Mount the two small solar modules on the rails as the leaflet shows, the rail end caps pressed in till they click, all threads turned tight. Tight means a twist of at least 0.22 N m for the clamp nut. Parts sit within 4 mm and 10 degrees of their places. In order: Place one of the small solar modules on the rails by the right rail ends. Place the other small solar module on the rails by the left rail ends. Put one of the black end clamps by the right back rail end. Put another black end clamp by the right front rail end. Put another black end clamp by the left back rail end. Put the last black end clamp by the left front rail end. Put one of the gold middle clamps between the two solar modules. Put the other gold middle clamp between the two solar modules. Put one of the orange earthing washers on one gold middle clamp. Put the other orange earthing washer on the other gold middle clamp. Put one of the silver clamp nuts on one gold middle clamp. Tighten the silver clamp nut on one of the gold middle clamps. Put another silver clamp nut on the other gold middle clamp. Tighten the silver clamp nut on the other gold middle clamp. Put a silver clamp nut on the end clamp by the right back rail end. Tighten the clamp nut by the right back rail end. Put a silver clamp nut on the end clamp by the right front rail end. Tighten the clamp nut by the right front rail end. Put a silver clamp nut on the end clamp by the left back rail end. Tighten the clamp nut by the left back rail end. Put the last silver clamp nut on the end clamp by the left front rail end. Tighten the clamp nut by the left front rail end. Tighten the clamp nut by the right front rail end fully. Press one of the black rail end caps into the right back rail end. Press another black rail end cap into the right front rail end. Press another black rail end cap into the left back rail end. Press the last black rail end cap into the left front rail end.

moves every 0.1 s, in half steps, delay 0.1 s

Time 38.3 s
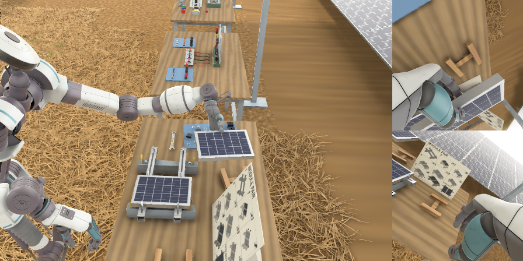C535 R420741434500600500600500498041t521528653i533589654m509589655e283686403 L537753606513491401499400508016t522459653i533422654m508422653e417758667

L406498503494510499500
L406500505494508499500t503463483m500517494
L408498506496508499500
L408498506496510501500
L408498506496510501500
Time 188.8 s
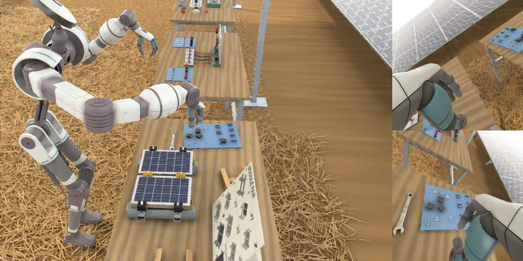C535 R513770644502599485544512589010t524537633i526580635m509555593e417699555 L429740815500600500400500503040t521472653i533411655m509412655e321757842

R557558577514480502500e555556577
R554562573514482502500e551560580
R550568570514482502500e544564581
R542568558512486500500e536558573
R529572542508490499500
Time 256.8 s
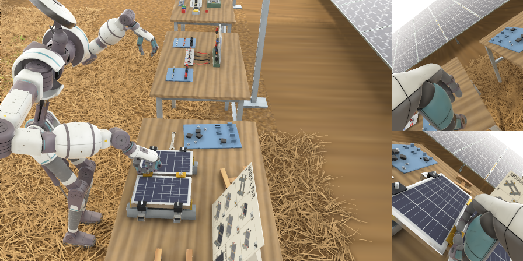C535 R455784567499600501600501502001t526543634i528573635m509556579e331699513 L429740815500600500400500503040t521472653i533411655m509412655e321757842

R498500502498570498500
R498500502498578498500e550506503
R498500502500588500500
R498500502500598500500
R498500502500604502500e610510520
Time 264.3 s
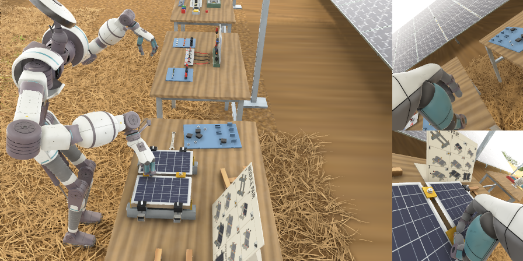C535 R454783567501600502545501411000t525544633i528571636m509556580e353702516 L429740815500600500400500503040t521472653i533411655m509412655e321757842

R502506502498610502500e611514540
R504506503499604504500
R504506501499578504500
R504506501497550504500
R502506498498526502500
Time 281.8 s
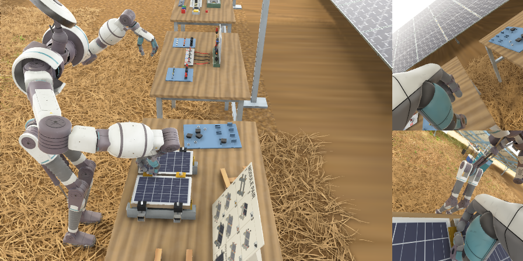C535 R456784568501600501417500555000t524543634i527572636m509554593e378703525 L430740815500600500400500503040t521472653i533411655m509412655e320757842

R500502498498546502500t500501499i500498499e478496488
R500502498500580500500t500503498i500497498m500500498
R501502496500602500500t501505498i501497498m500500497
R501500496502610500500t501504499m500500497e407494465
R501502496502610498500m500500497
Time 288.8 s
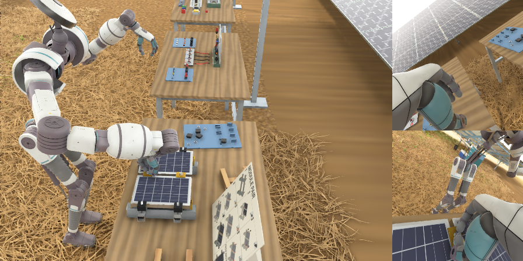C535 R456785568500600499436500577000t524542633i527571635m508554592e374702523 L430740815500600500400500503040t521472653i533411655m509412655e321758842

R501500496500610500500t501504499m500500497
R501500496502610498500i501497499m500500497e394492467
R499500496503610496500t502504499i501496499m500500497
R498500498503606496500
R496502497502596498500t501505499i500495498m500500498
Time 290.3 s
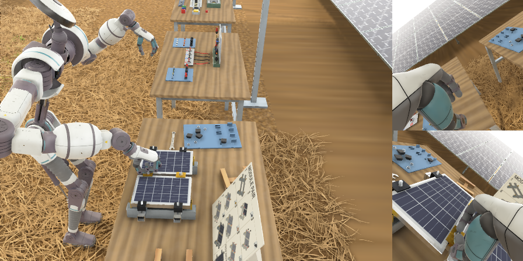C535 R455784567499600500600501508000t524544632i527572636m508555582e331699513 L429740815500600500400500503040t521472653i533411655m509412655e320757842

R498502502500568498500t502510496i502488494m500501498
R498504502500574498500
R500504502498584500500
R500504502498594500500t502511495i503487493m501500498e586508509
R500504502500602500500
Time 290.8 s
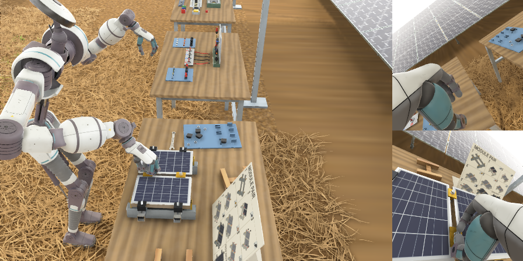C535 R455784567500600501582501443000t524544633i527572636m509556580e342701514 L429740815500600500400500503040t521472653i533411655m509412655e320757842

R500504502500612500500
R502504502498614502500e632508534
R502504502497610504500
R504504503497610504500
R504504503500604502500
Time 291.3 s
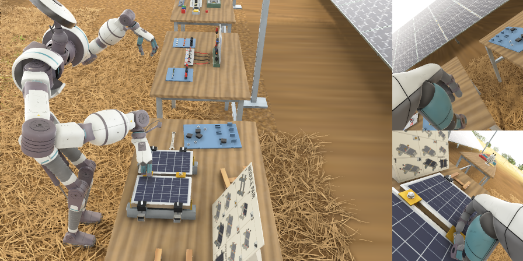C535 R454784567501600501508501400000t524544633i529571636m509556579e365702520 L429740815500600500400500503040t521472653i533411655m509412655e321757842

R502504502498580502500e566512530
R502504500497552504500
R502504500500526502500
hold
hold
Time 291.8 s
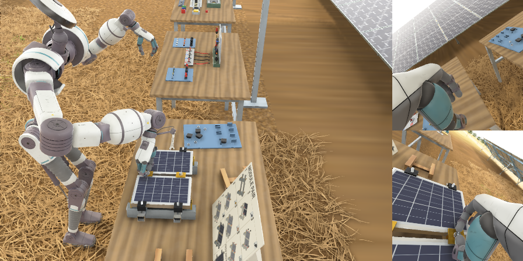C535 R454784568501600501457501410000t521543633i529572636m509556579e379705526 L429740815500600500400500503040t521472653i533411655m509412655e321757842

R500502498498492502500t504508497i500491495
R502500498498480502500t501502499i500497499
R502500498500452500500t500499500i501500500
R501500496500426498500i501501500
R501498496500412498500t500498500i500501500e428484469
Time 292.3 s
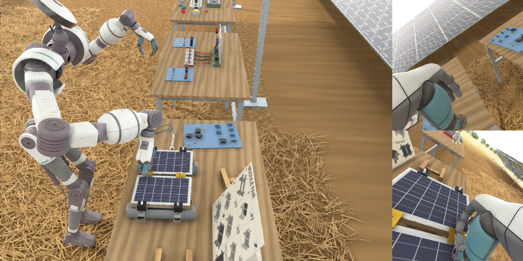C535 R455784567500600500488500401001t521543633i529572636m509556579e373704523 L430740815500600500400500503040t521472653i533411655m509412655e321757842

R498498498500408500500t500498500i500502500
R500498498500408498500t500496500i500504500
R500500498500408498500t501493500i499508499m500499506
R500500498500408498500t502491502i498510500m500498509
R502498498501414496500t502494500i497507499m499498509
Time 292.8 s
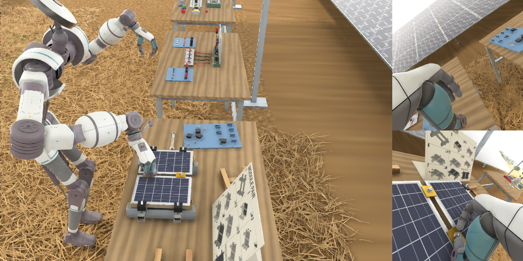C535 R455784567498600500565501424012t522535633i528580636m509554584e351702516 L429740815500600500400500503040t521472653i533411655m509412655e321758842

R500498498501444496500i498503500m499500507
Rm499501505
R502500500502496498500m500501503
hold
Rm500500501
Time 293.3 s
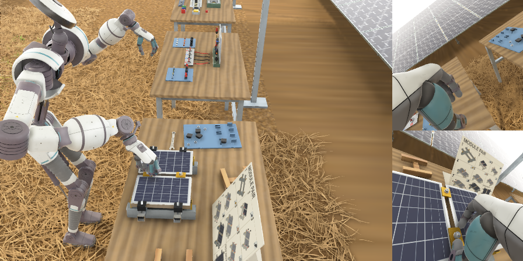C535 R455784567500600500582500443016t524533633i526584636m508554592e343701514 L430740815500600500400500503040t521472653i533411655m509412655e321757842

R498500500500498498500t501501501i500498500
R500500500500480500500t500504501i500495500
R502500502500462500500
R502498500500454500500t500504500
R500498500502454500500
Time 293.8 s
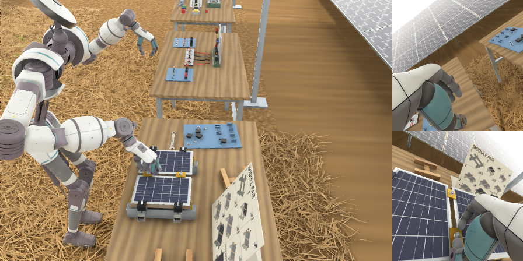C535 R455784567500600500591500458011t524536634i526579636m508554593e339701514 L429740815500600500400500503040t521472653i533411655m509412655e321757842

R502498498502470498500t500499499i500498499
Rt501503498i501494498m500500497
Rt501500500i500499500m500500501
R500500500500500500500t500501499i500498499m500500501
Rt501509497i502491497m500500498
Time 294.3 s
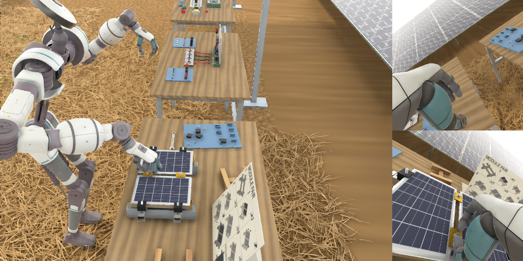C535 R456784567500600500597500474007t525538633i526576635m508554593e334700513 L429740815500600500400500503040t521472653i533411655m509412655e321757842

Rt499502501i500497501m500500501
Rt500503502i500497502m500500501
Rt500501502i500498502
R500502500t500503501i501496501
Rt500504501i500499500
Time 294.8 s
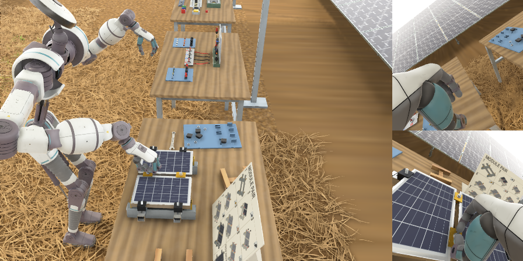C535 R455783567500600500597500474000t524544633i527570636m508554593e334700513 L429740815500600500400500503040t521472653i533411655m509412655e321757842

Rt500504500
Rt500502499i500495497
Rt502511494i503485492m500500497
Rt503519489i505478486m500499496
Rt503522487i505476484m500500496
Rt503523486i504476483m500500496
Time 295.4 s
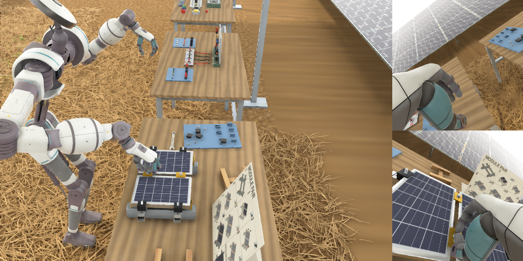C535 R455783567500600500597500474000t525546633i529570636m508554590e334700513 L429740815500600500400500503040t521472653i533411655m509412655e321757842

Rm500500496
Rm500500496
Rm500500496
R500504500500502502500
R500504500500518502500m500500496
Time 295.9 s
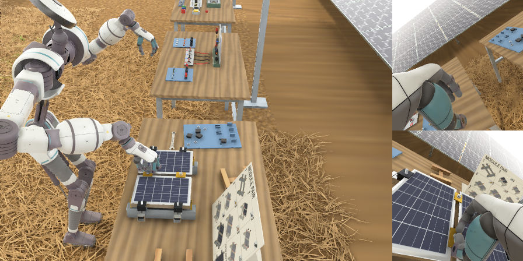C535 R455783567500600500597500474000t524546633i527570637m508554583e334700513 L429740815500600500400500503040t521472653i533411655m509412655e321757842

R498504500500534500500
R498504500500542500500
R496504497500544500500m500501498
R494504497500544502500e538498503
R495504495500544502500i505475483m500501499
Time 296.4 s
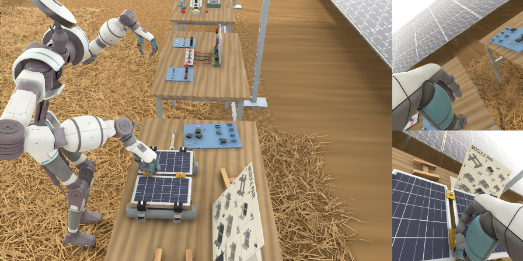C535 R455783567501600500584500446000t522546633i527570637m508555579e342701514 L429740815500600500400500502040t521472653i533411655m509412655e321757842

R493504495500546502500
R491504494500546500500t507523486
R489504496500546500500
R489504496500544502500
R489504496500544502500t508523486
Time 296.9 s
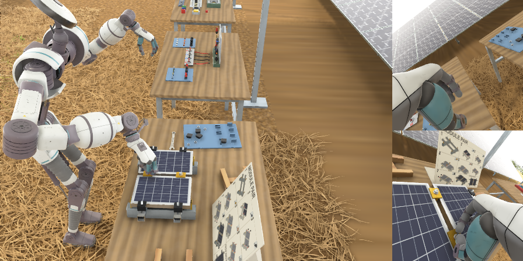C535 R455783567501600501560500420000t520546633i528570637m508555579e351701516 L430740815500600500400500502040t521472653i533411655m509412655e321757842

R486504498500542502500t509523486e545498512
R486504498500528502500e527498507
Rt508523486
R485504495500504502500
hold
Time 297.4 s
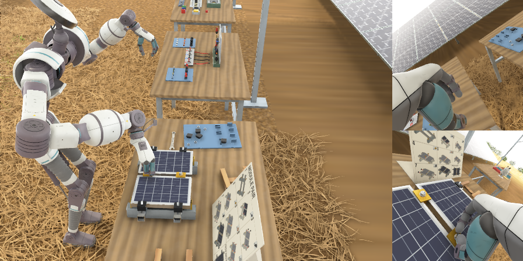C535 R456783567501600500537500407000t519546633i528570637m508555579e360702518 L430740815499600500400499503040t521472653i533411655m509412655e321757842

Rt507518490i503481487
Rt503506497i501493496
Rt500499500i500501500
hold
Rt499498500i500501500
hold
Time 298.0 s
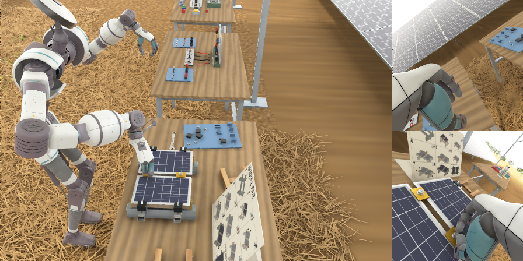C535 R453783566500600500536500407000t519546632i528571637m508555579e359702518 L429740815500600500400500503040t521472653i533411655m509412655e321757842

Rt500496501i500504500m500500501
Rt503494500i499506499m500499507
Rt504491500i498508498m500498509
Rt504490501i498509499m500499509
Rt502493501m500500507
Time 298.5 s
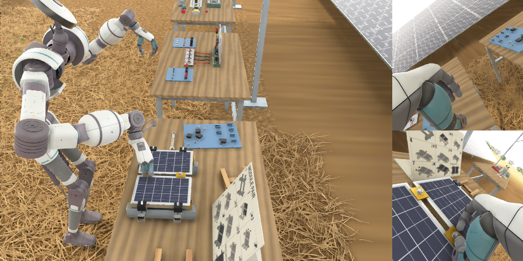C535 R454784567500600500536500407008t522537633i527578635m508554586e359702518 L430740815500600500400500503040t521472653i533411655m509412655e321757842

Rt501497500i499504500
Rm500501503
hold
hold
R500494500
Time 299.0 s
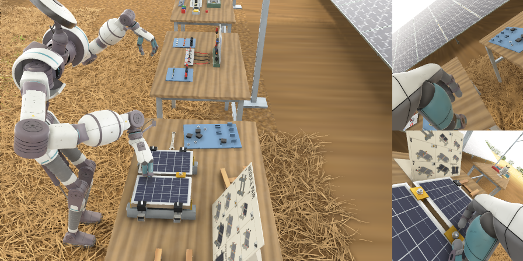C535 R454784567500600500536500407016t524533633i526584635m508555593e359702518 L429740815500600500400500503040t521472653i533411655m509412655e321757842

R502486502
R504468511500496500500
R510456524500490500500t500502500i500498500
R520452546500482500500i500498499
R530462568500474500500t501507497i501493497m500500498
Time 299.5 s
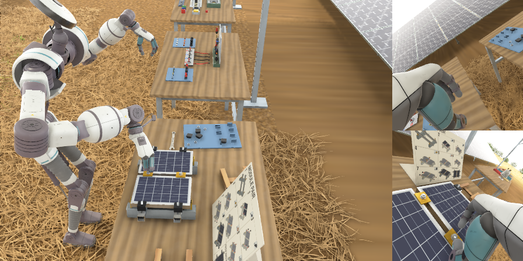C535 R456775571500600500543500410014t524534633i526583635m508555593e361700518 L429740815500600500400500503040t521472653i533411655m509412655e321757842

R541478589500468500500t500502500i500498500m500500501e561492521
R547490600500468500500t501503499i501497499m500500499e574494528
R548498606500468500500t501507498i501492498m500500496e579498533
R546502606500466500500t500499501i500501501m500500501e577504536
R546500606500466500500m500500502e576500538
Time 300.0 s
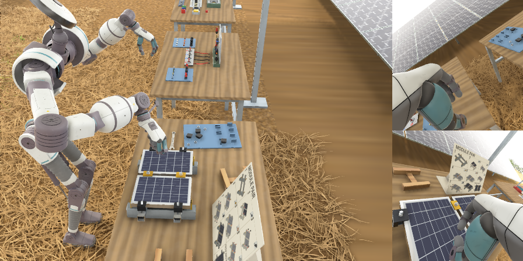C535 R467772597500600499567500426004t525541631i527575633m509554590e380700526 L430740815500600500400500502040t521472653i533411655m509412655e321757842

R546500604502466500500i499505502e574500542
R546500604502468500500e571500543
R546502604502468498500e569502547
R546510604500466498500e568504549
R547520602500466498500e564510550
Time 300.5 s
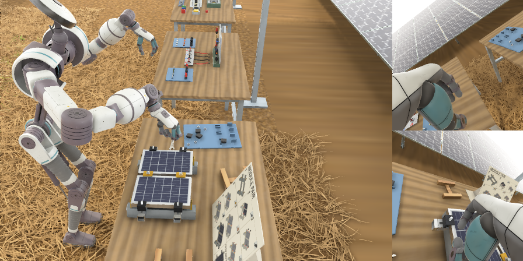C535 R479773624499600499586500449011t524537633i526580635m509555593e400700538 L429740815500600500400500503040t521472653i533411655m509412655e321757842

R545528600502466498500e561514554
R545530600502468498500e557516555
R543536599502468500500e557518557
R545532600502466498500e554518561
R545538598500466498500e550520560
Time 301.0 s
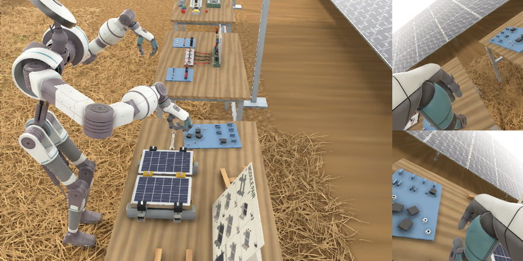C535 R491781651499600500597501477011t524537633i526580635m509555593e416704554 L429740815500600500400500503040t521472653i533411655m509412655e321757842

R545534598502466498500e548518561
R545534600502468498500e547520565
R545536598502468498500e545522567
R545534600502466498500e542520571
R545536600502466498500e540520572
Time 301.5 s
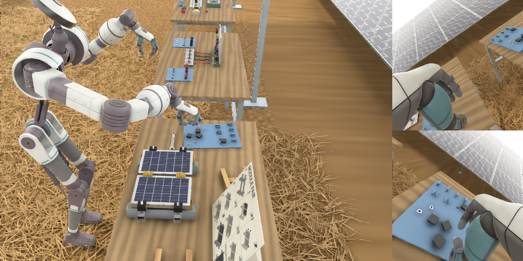C535 R502789674499600500600501504011t524537633i526580635m509555593e427707568 L429740815500600500400500503040t521472653i533411655m509412655e321757842

R545536598500468498500e537520576
R544536595500468498500e535522577
R540534584502472498500e528520570
R531536567502478498500
R519528540502486498500
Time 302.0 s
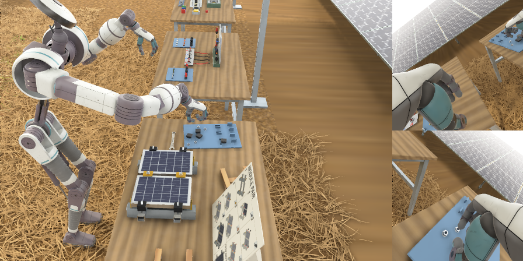C535 R513799700499600499594501533011t524537633i526580635m509555593e437713592 L430740815500600500400500503040t521472653i533411655m509412655e321757842

R509522518502492498500
R506512503
hold
hold
hold
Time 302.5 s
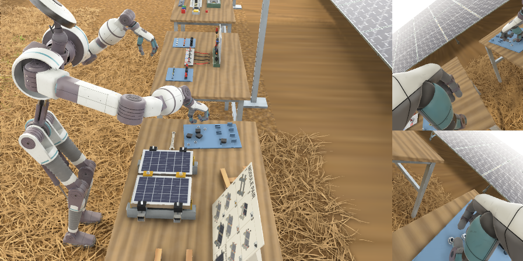C535 R514802703500600500593500536011t524537633i526580635m509555593e438715594 L429740815500600500400500503040t521472653i533411655m509412655e321757842

R500508500500504500500
R498516500500506500500
R498528500500508500500
R498534500500510500500
R500534500e502516511
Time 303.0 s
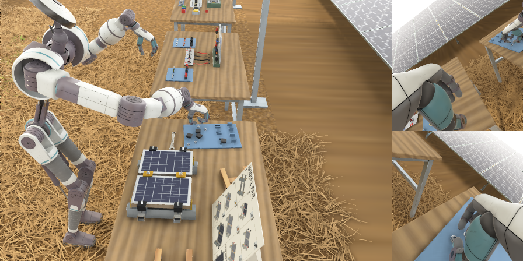C535 R514807703500600500595500531011t524537633i526580635m509555593e438719595 L429740815500600500400500503040t521472653i533411655m509412655e321757842

R500526502
R500518500
R500512498500502500500
R500506498
hold
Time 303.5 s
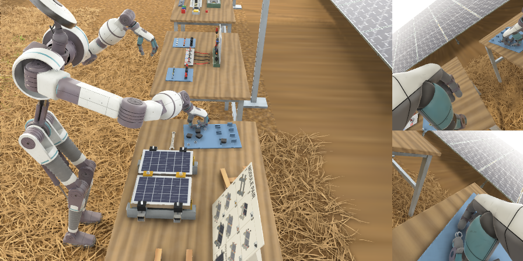C535 R514812703500600500596500529011t524537633i526580635m509555593e438721596 L429740815500600500400500503040t521472653i533411655m509412655e321757842

hold
Rt500505500i500497500
R500502500t500507500i501495500
hold
Ri501495500
Ri500496501
Rt500502500i500496501
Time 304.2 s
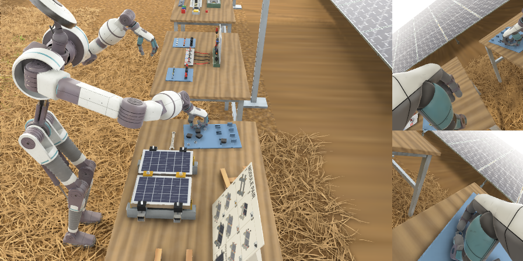C535 R514812703500600500596500529002t524543633i527575635m509555593e438721596 L429740815500600500400500503040t521472653i533411655m509412655e321757842

Rt500499499i500499499
Rt500501498i500498498m500500496
hold
Rt500504499i500497499m500500496
Rm500500496
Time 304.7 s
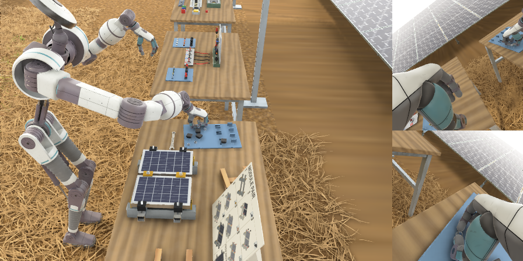C535 R514812703500600500596500529002t524542633i527573635m509555589e438721596 L429740815500600500400500503040t521472653i533411655m509412655e321758842

Rm500500496
Rm500500496
R500498500t501505498i501495498m500500496
R500490500m500500496
R500480500i501494498m500500496
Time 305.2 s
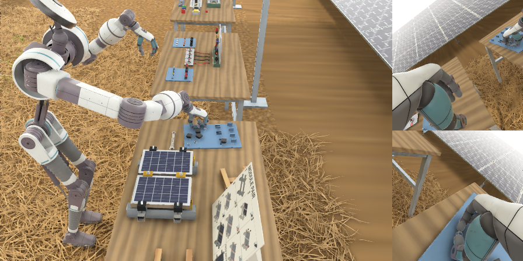C535 R514811703500600500596500530001t524543633i527574635m509555583e438721596 L429740815500600500400500503040t521472653i533411655m509412655e321758842

R500466498m500501497
R498460487500496500500
R495454471500492500500e494464464
R493456446500488500500e484458442
R492456419500482502500e471458422
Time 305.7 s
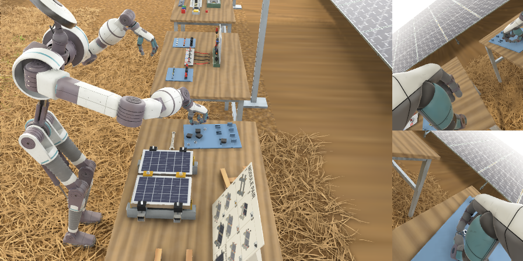C535 R513802699500600500594500533002t524543633i527573636m509556579e436714588 L429740815500600500400500503040t521472653i533411655m509412655e321758842

R490460401500478502500e462460408
R487460394500476502500e456460405
R485462394500476502500e452462408
R489458394502476502500e449460413
R489458394502476502500e446462419
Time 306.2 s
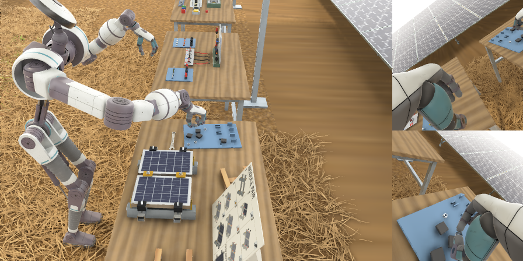C535 R510793676500600499587500549002t524543633i527573636m509556579e427706569 L429740815500600500400500503040t521472653i533411655m509412655e321758842

R487460394500476502500e444468425
R487460392500476500500e442474429
R489460392500474502500e441482432
R489460392500474502500e442490439
R487460394500476502500e443496445
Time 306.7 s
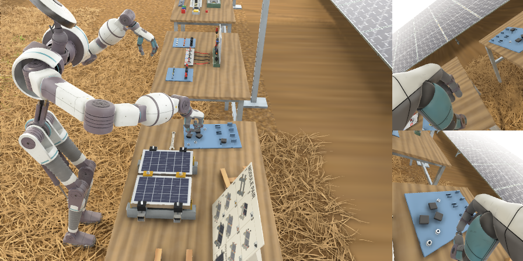C535 R507781646501600500573500569002t524543633i527573636m509556579e409698547 L429740815500600500400500503040t521472653i533411655m509412655e321758842

R487462392500476502500e442500449
R487468392500476502500e447506456
R487482390500476502500e454512463
R488490388500476502500e455514467
R488498386502476502500e460514472
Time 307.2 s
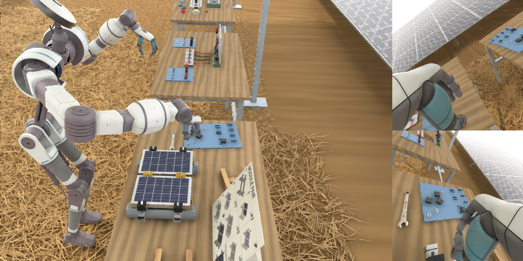C535 R503773618501600500556500583002t524543633i527573636m509556579e395699535 L429740815500600500400500503040t521472653i533411655m509412655e320757842

R488500384500476502500e467514478
R486502386500476502500e471514481
R488500388500476502500e476510486
R488502386500476502500e480508488
R488500386500476502500e489506494
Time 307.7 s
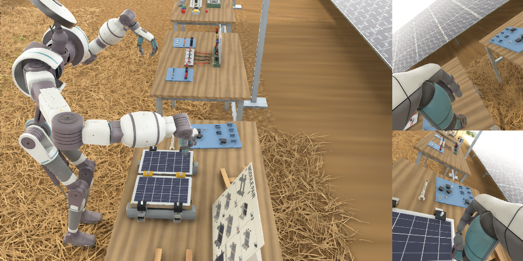C535 R500773591500600500539500592002t524543633i527573636m509556579e388702531 L429740815500600500400500503040t521472653i533411655m509412655e321758842

R488502386498476502500e494504497
R488498386498476502500e500502502
R486504386498476502500e508504503
R488500386498476502500e513502508
R488504388498476502500e520504512
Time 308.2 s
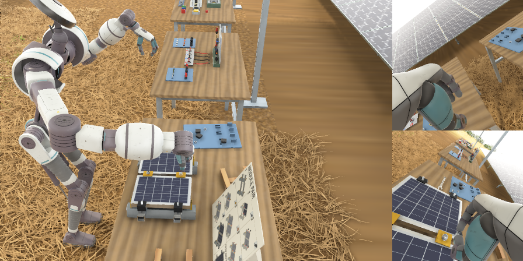C535 R496773558501600501516499599002t524543633i527573636m509556579e387704530 L429740815500600500400500503040t521472653i533411655m509412655e321758842

R488498388498476502500e527502517
R486506388498476502500e537504523
R490506388498476502500e549504533
R490516401498478502500e560508539
R492528419498480502500
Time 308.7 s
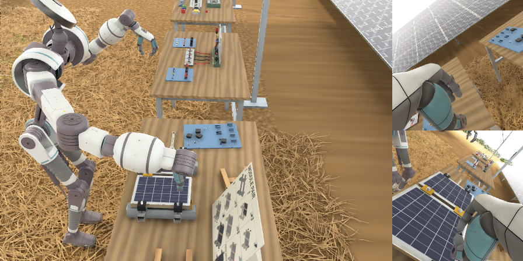C535 R493773532501600501497499600002t524543633i527573636m509556579e394704534 L429740815500600500400500503040t521472653i533411655m509412655e321757842

R496532444496486501500
R497532471
R498520489495496503500
R500508498498498502500
hold
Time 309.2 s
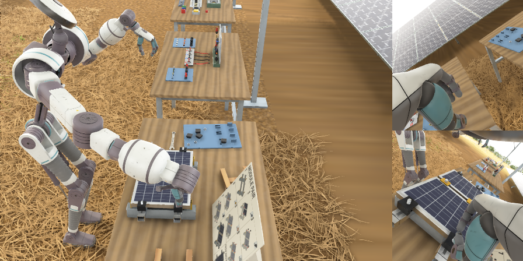C535 R492780519500600500486500599002t524543633i527573636m509556579e405709543 L429740815500600500400500503040t521472653i533411655m509412655e321757842

hold
hold
hold
R500502498
R500504498
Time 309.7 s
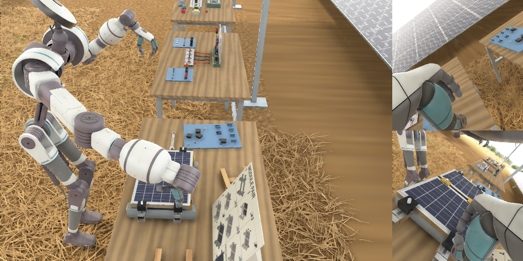C535 R492780519500600500486500599002t524543633i527573636m509556579e405709543 L429740815500600500400500503040t521472653i533411655m509412655e321757842

R502506498
R502508498
R502510498
R500514500
R500516500
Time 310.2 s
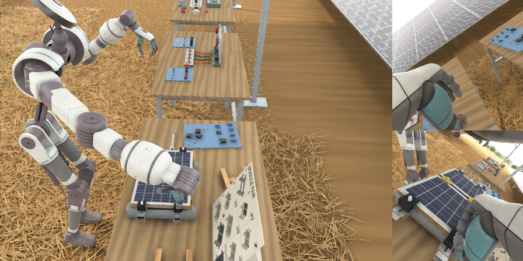C535 R492782519500600500486500599002t524543633i527573636m509556579e406710545 L429740815500600500400500503040t521472653i533411655m509412655e321757842

R500516500
R500512500
R500508500i501494497
R500506500
hold
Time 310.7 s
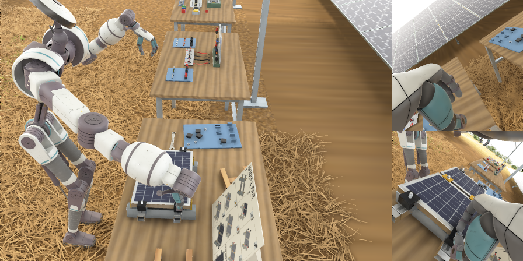C535 R492784519500600500486500599002t524542634i527573635m509556579e407711546 L429740815500600500400500503040t521472653i533411655m509412655e321757842

hold
R500504500500516500500t500508497i501493497
R502502500498536500500t501511495i502490495
R500500498500564500500e404488422
R499500496500586498500t501511496
